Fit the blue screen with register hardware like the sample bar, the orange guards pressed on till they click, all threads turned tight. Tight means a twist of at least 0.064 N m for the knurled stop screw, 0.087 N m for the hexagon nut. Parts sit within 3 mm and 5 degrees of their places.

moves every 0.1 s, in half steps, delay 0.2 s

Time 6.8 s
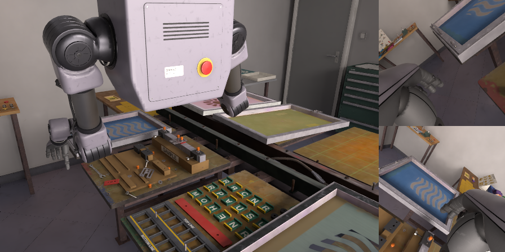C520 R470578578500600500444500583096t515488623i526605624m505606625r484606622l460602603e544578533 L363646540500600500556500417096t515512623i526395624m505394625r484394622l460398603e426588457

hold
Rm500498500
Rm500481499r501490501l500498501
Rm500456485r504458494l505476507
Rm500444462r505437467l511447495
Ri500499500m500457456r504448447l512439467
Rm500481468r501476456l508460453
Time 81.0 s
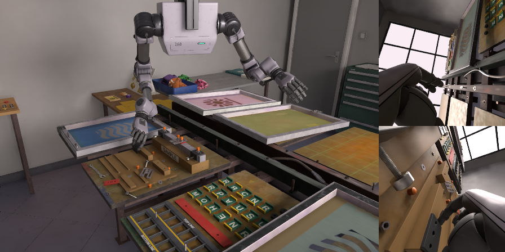C520 R433649585455584470544491411034t514511624i523576626m505544563r488542556l472541551e432576692 L623589583562574472513526596096t515512623i526395624m505394625r484394622l460398603e596577698

Rt501494500m500500506r500499505l501497505
Rt501498500m500501507r500499505l501498506
Rt500501500m500500506r500499505l500499505
Rm500499505r500499505l500500504
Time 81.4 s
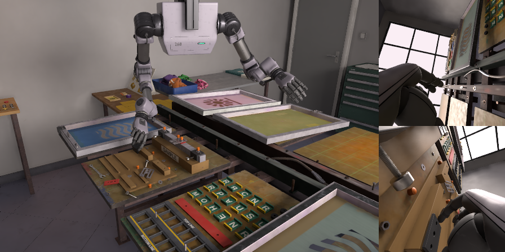C520 R433649585455584469544491411044t515505625i524584626m505544567r488542559l473539553e432576692 L623589583562574472513526596096t515512623i526395624m505394625r484394622l460398603e596577698

Rr500499504
Rm500500502
R500492500
R500476500
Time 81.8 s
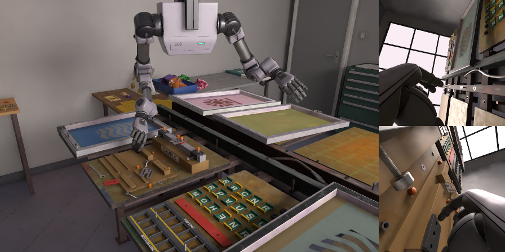C520 R433649585455584469544491411044t515506625i524586626m505543573r489540565l473538559e432576692 L623589583562574472513526596096t515512623i526395624m505394625r484394622l460398603e596577698

R498464500502496500500
R498464500504486496500
R496472500509474493500
R496484502513460491500
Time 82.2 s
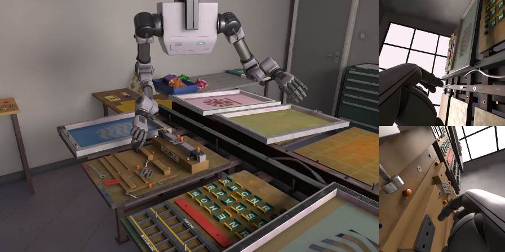C520 R433645585456584469545491411044t515506625i524586626m505544574r489540566l473538559e434575694 L623589583562574472513526596096t515512623i526395624m505394625r484394622l460398603e596577698

R496492500517452490500
R498494500519444486500
R498494500522436484500
R494494499524432484500
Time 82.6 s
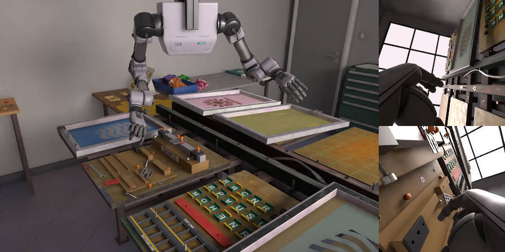C520 R433641585469589467565495425044t515506625i524586626m505544574r489540566l473538559e421572693 L623589583561574472513526596096t515512623i526395624m505394625r484394622l460398603e596577698

R494496497526432482500
R494498497526432482500
R492498495526432482500
R493496493526434484500
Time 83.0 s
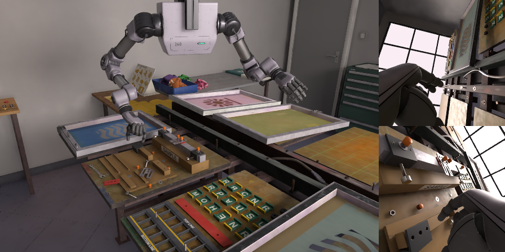C520 R433640585493596473592495461044t515506625i524586626m505544574r489540566l473538559e384560673 L623589583561574472513526596096t515512623i526395624m505394625r484394622l460398603e596577698

R495494493526434484500
R497494492524436482500
R499494492524438482500
R501498494519450486500
